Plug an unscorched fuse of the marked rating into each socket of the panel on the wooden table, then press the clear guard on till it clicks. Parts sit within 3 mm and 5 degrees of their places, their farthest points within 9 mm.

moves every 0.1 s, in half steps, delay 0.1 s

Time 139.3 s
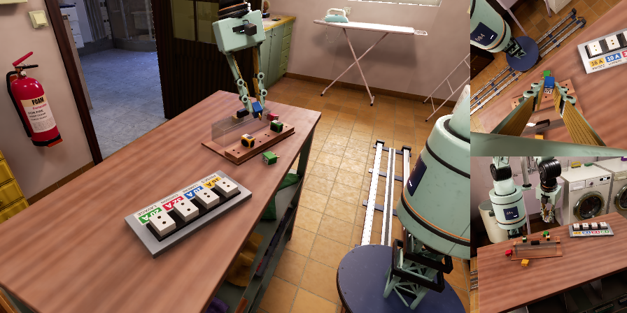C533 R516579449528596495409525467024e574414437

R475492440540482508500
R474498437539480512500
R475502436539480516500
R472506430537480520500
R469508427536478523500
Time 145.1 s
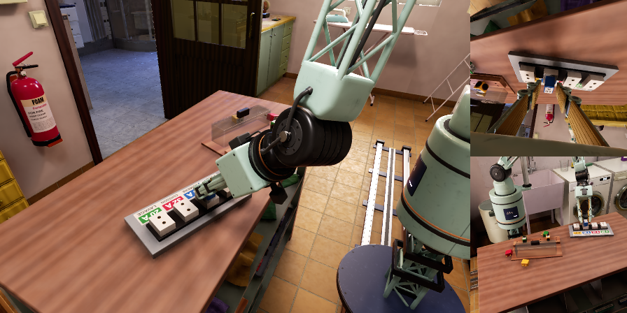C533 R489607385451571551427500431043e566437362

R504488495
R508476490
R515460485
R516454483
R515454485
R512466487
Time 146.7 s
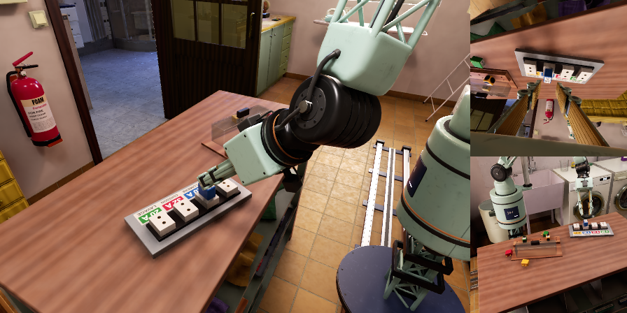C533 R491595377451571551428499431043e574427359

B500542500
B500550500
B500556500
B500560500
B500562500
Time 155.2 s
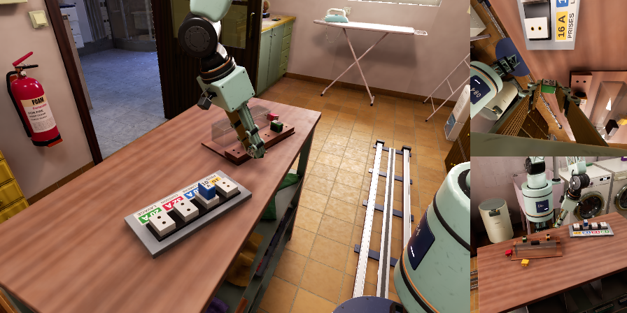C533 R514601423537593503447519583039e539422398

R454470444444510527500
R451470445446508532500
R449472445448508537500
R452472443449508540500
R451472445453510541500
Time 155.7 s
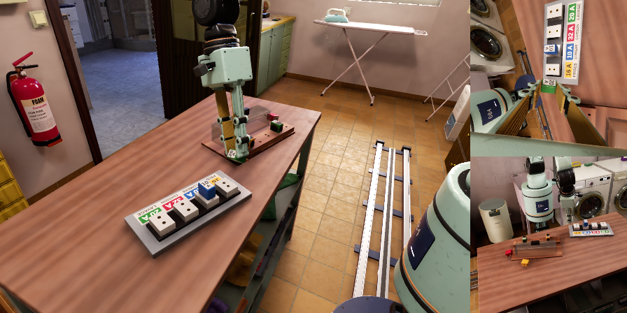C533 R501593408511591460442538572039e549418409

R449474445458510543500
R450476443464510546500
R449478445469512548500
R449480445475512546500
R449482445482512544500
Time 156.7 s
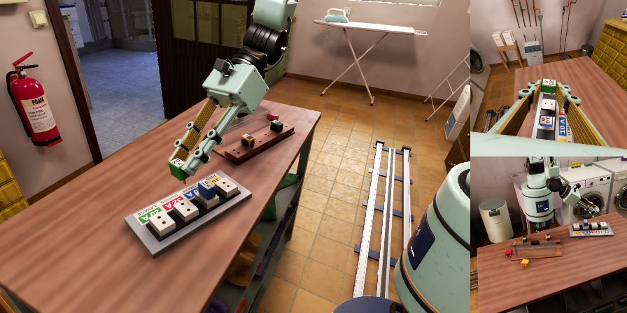C533 R474586376445559441431508572039e545422411

R456568449510502517500
R477584471
R492568492500500500500
R498542499
R502516501
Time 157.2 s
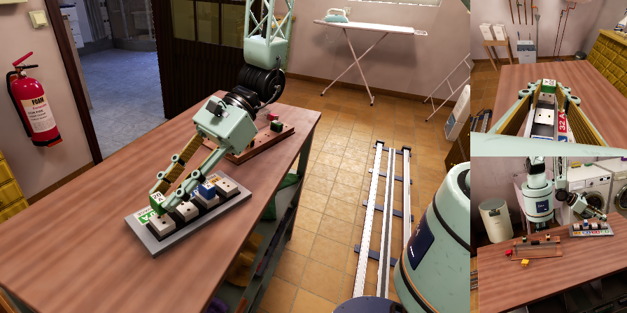C533 R467602368441557443431500572039e529436411

hold
hold
hold
hold
hold
R500502500
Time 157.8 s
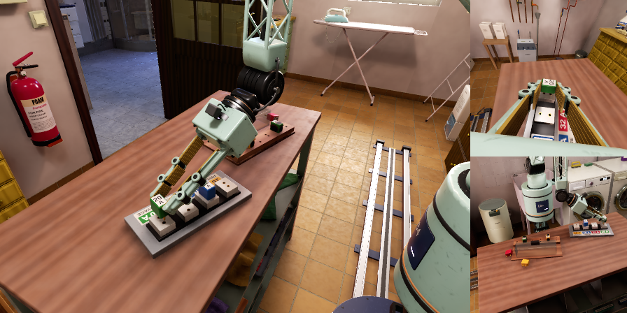C533 R467603368441558444431500573039e529436410

R499506497501502503500
R499510497
R500512500
R500510500
R500510500
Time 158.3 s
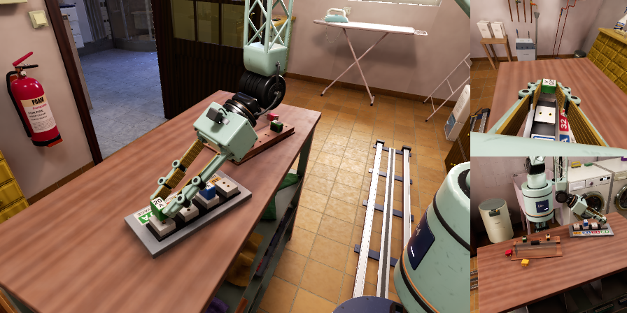C533 R467605368440557445432499573039e527439411

R500510500
R500510500
R500512500
R500516500
R500516500
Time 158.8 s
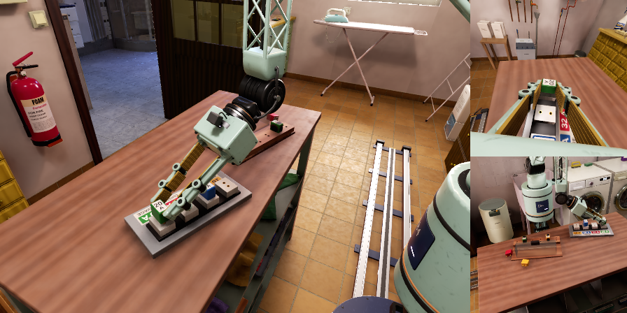C533 R467608368439557444432499573039e525442412

R500514500
R500518500
R500520500
R498524499
R500500500500500500500
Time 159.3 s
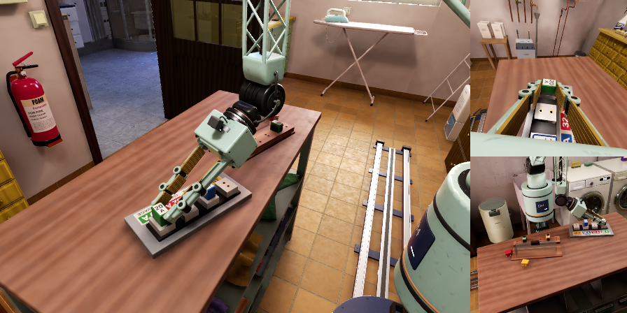C533 R467609368439556444432499573039e524444413

R500500500503500499500
hold
hold
hold
hold
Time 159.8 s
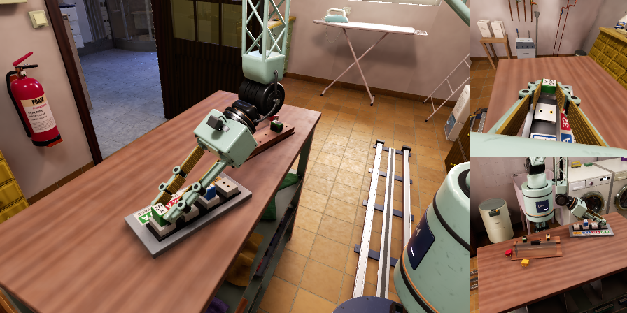C533 R467609368440557444431499573039e524443412

R500498500
hold
hold
R499498502500500500519
hold
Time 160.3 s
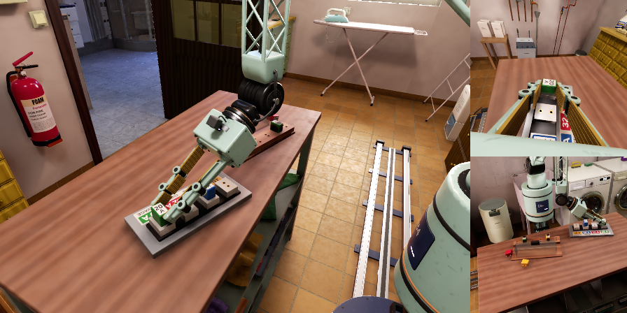C533 R467609368440557444432499573041e524443412

hold
hold
hold
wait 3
R505490504500500500495
R513480512
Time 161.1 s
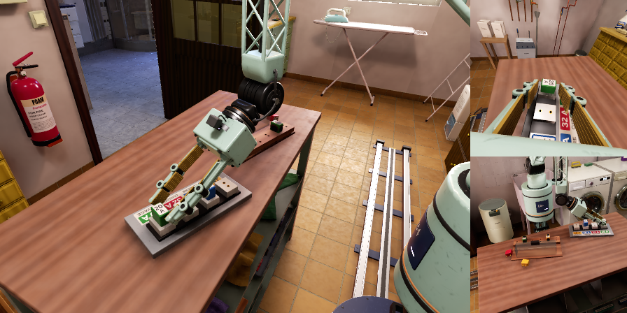C533 R467608369440557444432499573058e525442412

R522460526502502501500
R529448546503506503500
R536448575510508508500
R540460603517508511500
R543474615524504514500
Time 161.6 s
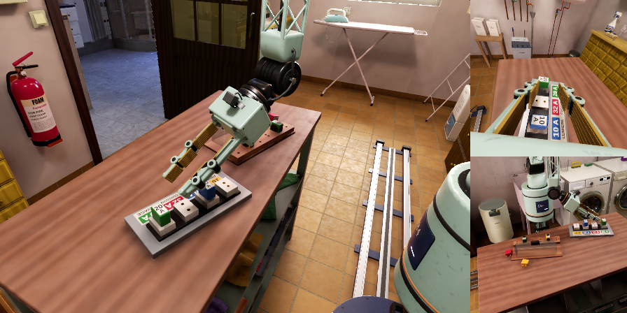C533 R475596385434558452436490576054e540430419

R545484616534498518500
R542492613542494519500
R543496606547490517500
R544498603551488517500
R546500603552488515500
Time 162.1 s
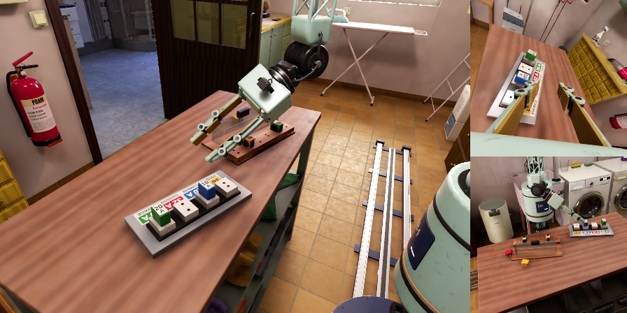C533 R487593414426560469436452560053e557425433

R549502602554488511500
R550504600553488509500
R550504600554486505500
R551506601555486503500
R555506598554486501500
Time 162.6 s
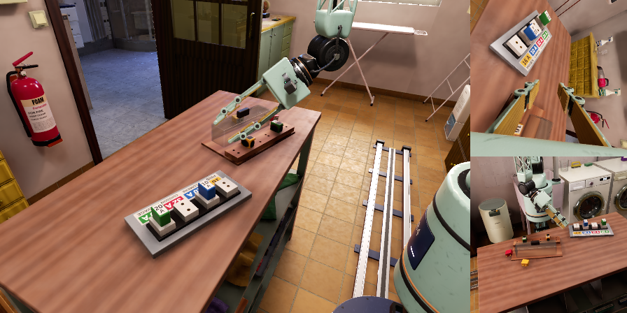C533 R501594440423563488436426522053e571423444

R556508596553486498500
R558506595554484496500
R560508596554484494500
R560510596554484490500
R562510592553484487500
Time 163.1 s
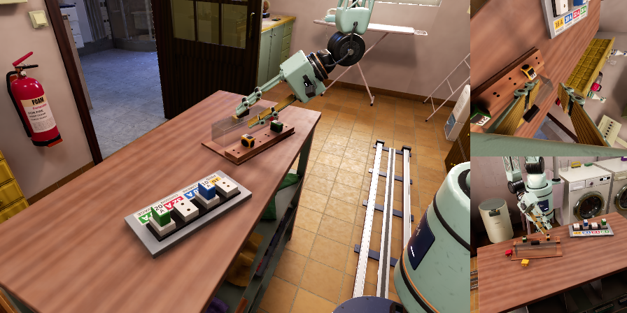C533 R517596465425566507435428475053e585422452

R564510591553484487500
R566512592552482485500
R569514591549482481500
R572512592547484480500
R575516596543490481500
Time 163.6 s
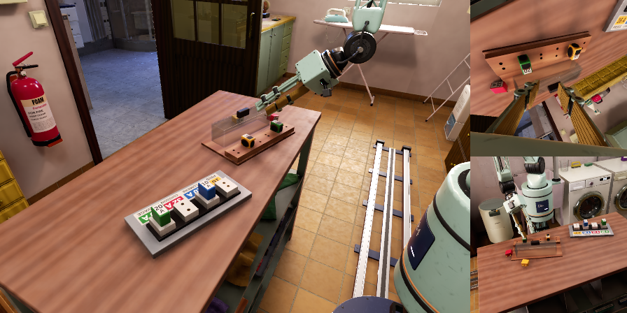C533 R535598489430568523436456437053e598423460

R579520597535494482500
R582528596525502486500
R577534592515508489500
R543534563
R511526531504504495500
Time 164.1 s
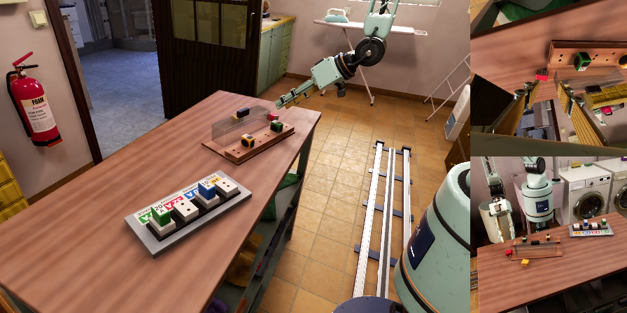C533 R554605512436569535434475429053e610429471

R495518511
hold
R500500500
hold
R500502500502502501494
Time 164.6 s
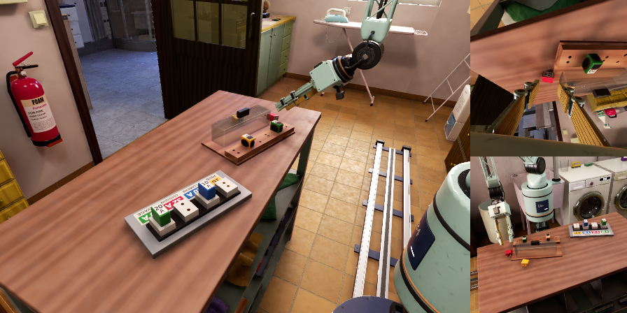C533 R553607513438569537433477430053e609431472

R495514502505504504500
R489526506507504509500
R483538510507504509500
R479540513505502509500
R479536513
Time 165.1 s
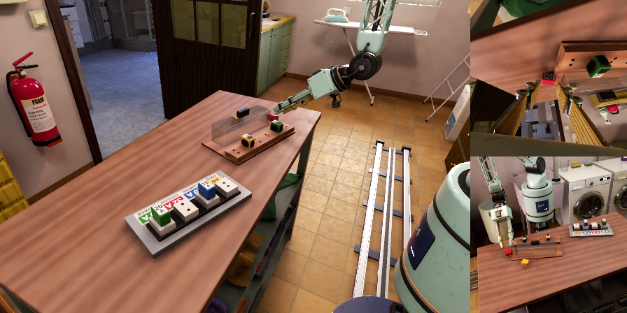C533 R550614515435564542432476430047e604442481

R485530511
R489520506
R491514505
R497506503
R500502500
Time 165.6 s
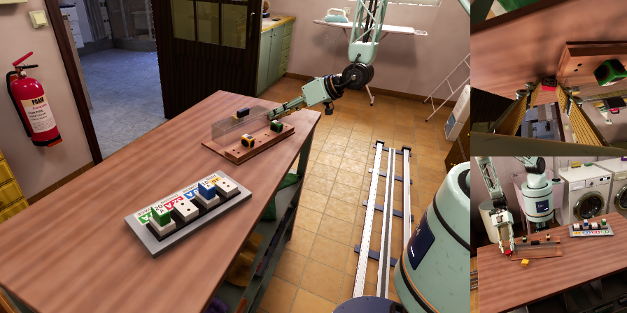C533 R547619517435563542432476430047e601448484

hold
hold
R500500500500500500487
hold
hold
hold
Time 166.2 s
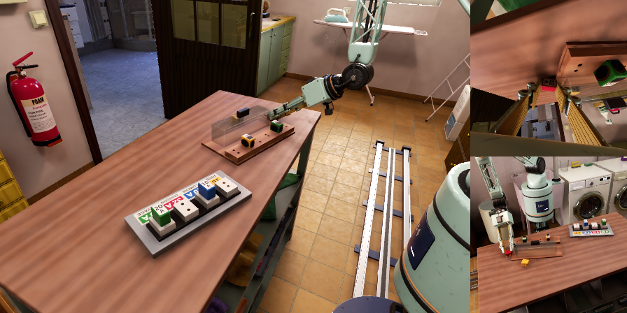C533 R547619517435563542432476430040e601448484

hold
R500500500500500500493
R500500500500500500504
hold
hold
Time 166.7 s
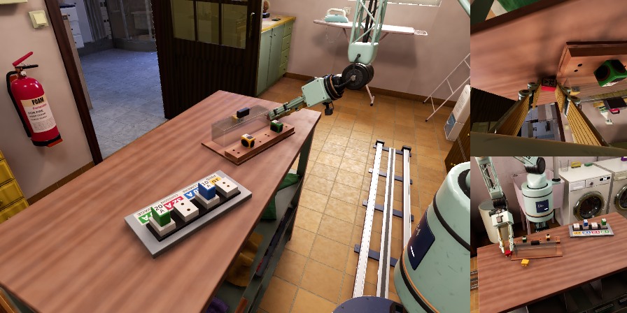C533 R547619517435563542432476430039e601448484

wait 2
R500488500
R499470497
R494432493501502503500
R485400485501502507500
R466388467493504512500
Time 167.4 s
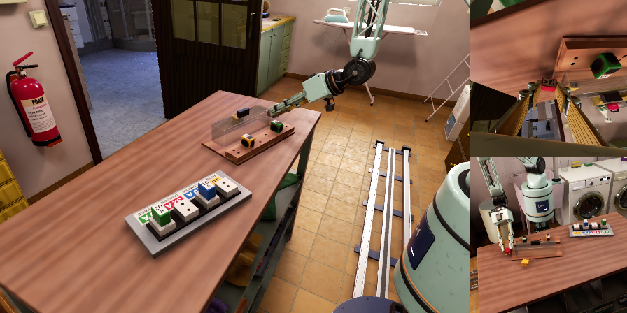C533 R546610516434562543432475431039e603436475

R450396449483506519500
R439418434471508523500
R435436421462510525500
R432454418456510523500
R434468414450510521500
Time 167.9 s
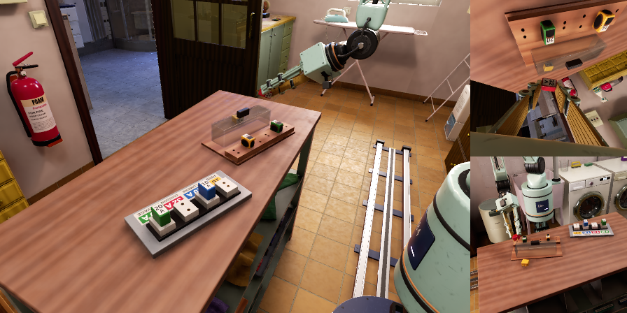C533 R532587500428560535432450447039e598418454

R436478409447510519500
R437484407446510515500
R437492405446510510500
R440496404445510508500
R443500403444512505500
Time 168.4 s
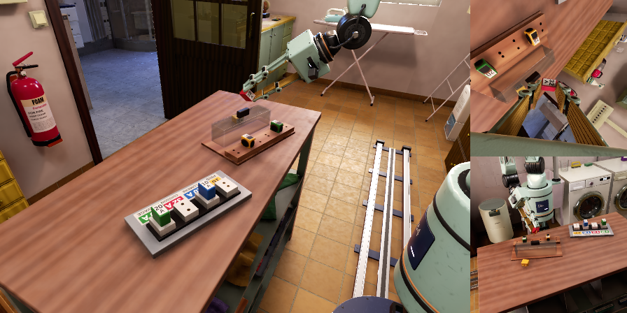C533 R515581476424562516436425486039e590412442

R444502399445510501500
R447506396447510498500
R447508396446512495500
R450510395445514491500
R451512393449512488500
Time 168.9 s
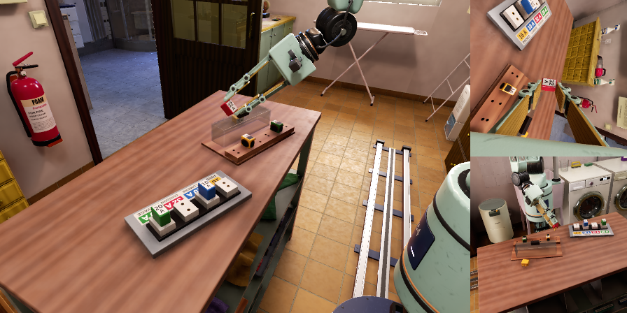C533 R501582449426567496436430531039e579411431

R453514392450514486500
R456516391451514482500
R459518390452514480500
R461520389455514477500
R463524385460514475500
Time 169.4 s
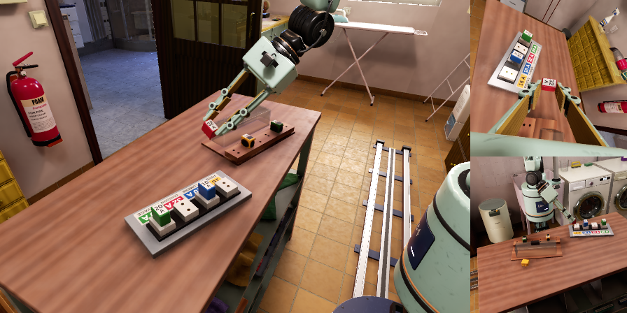C533 R489586420435572476434462565039e566411419

R464526382465512475500
R466528378471506477500
R470532378477500482500
R477542389485494485500
R483550409489490489500
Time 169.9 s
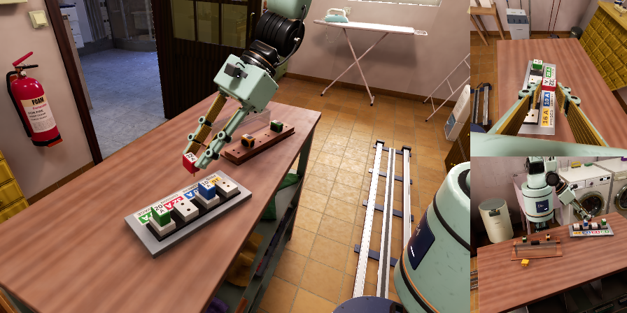C533 R480593389449577461435494576039e550416405

R492546447
R497534481
R503518499
hold
hold
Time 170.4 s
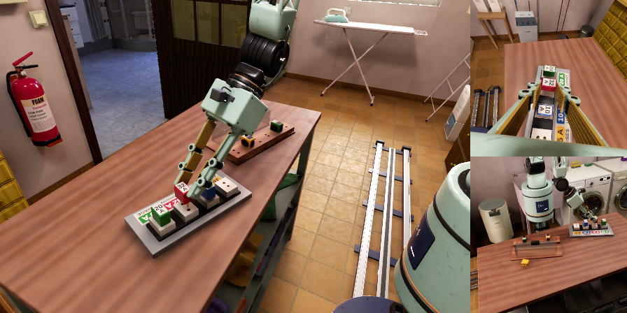C533 R478602379453577456432499573039e542422405

hold
hold
R502504501
R502508501498498499500
R502510501
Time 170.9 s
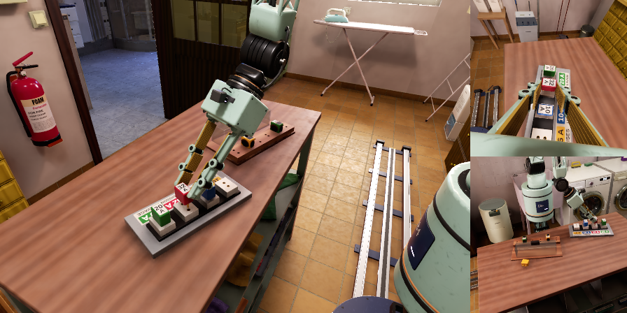C533 R478602379453577456432500573039e541423405

R500510500
R500510500
R500512500
R500512500
R500514500
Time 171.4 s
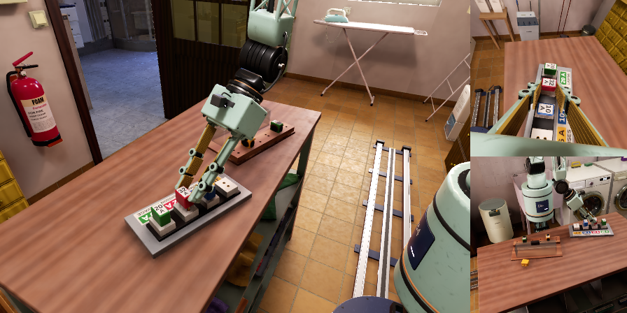C533 R478605379453576455431500573039e539425407

R500516500
R500516500501500498500
R500514500
R500518500
R500520500
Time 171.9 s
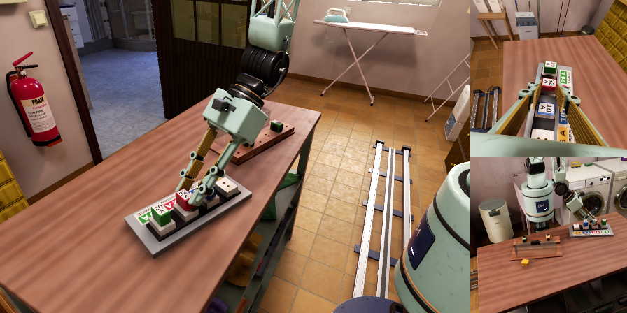C533 R478607379452576455431500573039e538427408

R500524500
R500522500
R500500500501500498500
hold
hold
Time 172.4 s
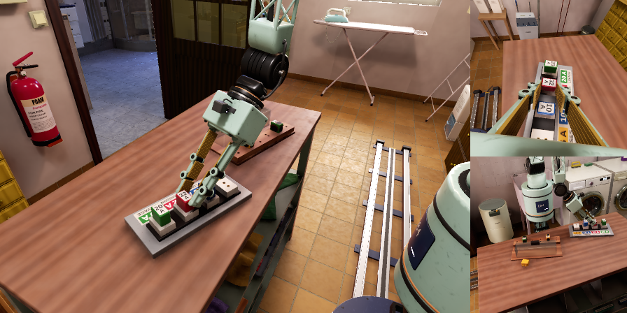C533 R478608379453576455432501573039e537428408

hold
hold
hold
R500498500503500499500
hold
